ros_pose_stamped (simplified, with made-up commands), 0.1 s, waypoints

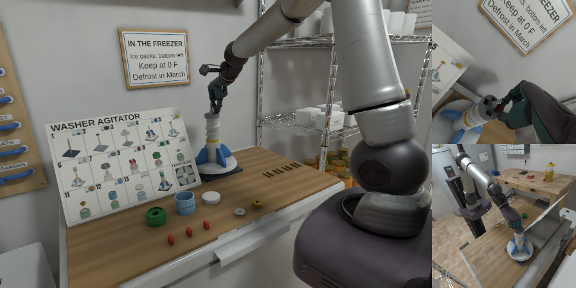R 644 -122 264, 13 -13 -98, 96 -22 16, 1, tips 15 37 124, 16 60 125, 7 45 63, -10 42 56, -22 42 51. Base. Camera -32 487 432, 71 -63 -33, -67 -74 -4
pose: {position: {x: 0.6436, y: -0.1216, z: 0.2640}, orientation: {x: 0.781, y: 0.617, z: 0.012, w: 0.094}}
gripper: {position: 0.0008}
thumb: {thumb_x: 0.0155, thumb_y: 0.0369, thumb_z: 0.1242}
index: {index_x: 0.0161, index_y: 0.0602, index_z: 0.1253}
middle: {middle_x: 0.0065, middle_y: 0.0451, middle_z: 0.0630}
ring: {ring_x: -0.0104, ring_y: 0.0424, ring_z: 0.0559}
little: {little_x: -0.0221, little_y: 0.0422, little_z: 0.0512}
base: {forward: 0.0000, left: 0.0000, turn_left: 0.000}

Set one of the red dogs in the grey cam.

pose: {position: {x: 0.6469, y: -0.1188, z: 0.2587}, orientation: {x: 0.776, y: 0.623, z: -0.061, w: 0.082}}
gripper: {position: 0.0000}
thumb: {thumb_x: 0.0171, thumb_y: 0.0543, thumb_z: 0.1174}
index: {index_x: 0.0185, index_y: 0.0431, index_z: 0.1192}
middle: {middle_x: 0.0065, middle_y: 0.0452, middle_z: 0.0630}
ring: {ring_x: -0.0097, ring_y: 0.0420, ring_z: 0.0564}
little: {little_x: -0.0217, little_y: 0.0422, little_z: 0.0512}
base: {forward: -0.0008, left: 0.0000, turn_left: 0.000}
